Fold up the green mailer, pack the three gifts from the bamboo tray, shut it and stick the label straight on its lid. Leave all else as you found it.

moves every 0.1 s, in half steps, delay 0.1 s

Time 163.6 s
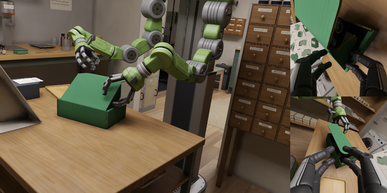C517 R444558544544546423435456437018t518483646i518517646m482517647r482483646e482553625 L474576489429571503570571497058t518537646i518464647m482473646r482527646e563555546

R588484452505484526500t500508497i500490496m500489496r500510496 Lt500503500i500503500m500496500
R591484446505484526500t500501500i500499500m500499500r500501500 Lm500497500r500503500
R591486446505484526500t500504499i500494498m500494498r500506498 Lm500498500
R589488445506484524500t500498502i500504503m500504502r500496503 Li500503500m500498500r500502500
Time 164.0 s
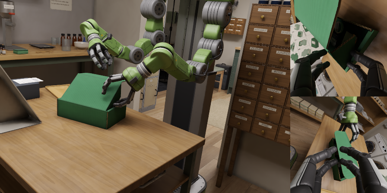C517 R462555534543557430452448429005t518489645i518510644m482509644r482490644e489553622 L474576489429570503570571497059t518537646i518463647m482468646r482532646e563555546

R585486450504486523500t500502500i500497500m500496499r500503500 Lt500504500
R554490468503492514500t500509497i500487495m500487495r500512495
R522496489t500501500i500498500m500499500r500502500 Lr500501500
Rt500496502i500505503m500507503r500495503
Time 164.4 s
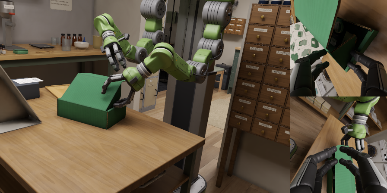C517 R477553525540565435467444424005t518489646i518510645m482508645r482490645e493552617 L474576489429570503570571497059t518537646i518463647m482467646r482533646e563555546

Ri500507503
Rr500496501
hold
hold
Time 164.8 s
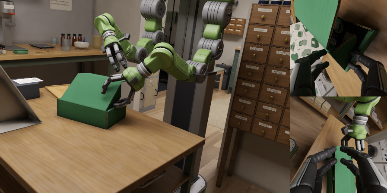C517 R478553525539566436467445423009t518487647i518512647m482512647r482488647e493552617 L474576489429570503570571497059t518538646i518462647m482467646r482534646e563555546

R502500501
Li500502500
hold
Re496508494 Le500498500
hold
R500512500497500503500
